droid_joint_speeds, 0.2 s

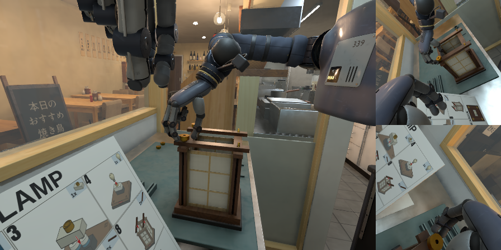R joints 96 16 -103 106 56 -68 80, 509 58 239, 0 -1 -100, 94 35 0, 30, tips 15 24 124, 23 69 125, 6 69 125, -10 40 66, -22 39 59. L joints 87 60 -63 72 118 -102 -69, 521 369 384, 0 0 -100, 0 100 0, 20, tips 15 -29 124, 24 -65 125, 6 -64 125, -10 -40 66, -21 -39 60. Torso joints 765. Base. Camera 482 520 380, 4 -97 -24, -100 -5 2

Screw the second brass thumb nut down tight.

[0.04, 0.35, -0.07, -0.15, 0.76, 1.23, -2.21, 0.69, 0.000, 0.000, 0.000, 0.000, 0.000, 0.000, 0.000, 0.000, 0.000, 0.000, 0.000, 0.000, 0.000, 0.000, 0.000, 0.01, 0.00, 0.00, -0.01, 0.00, -0.01, 0.00, 0.79, 0.000, 0.000, 0.000, 0.000, 0.000, 0.000, 0.000, 0.000, 0.000, 0.000, 0.000, 0.000, 0.000, 0.000, 0.000, -0.003, 0.000, 0.000, 0.00]
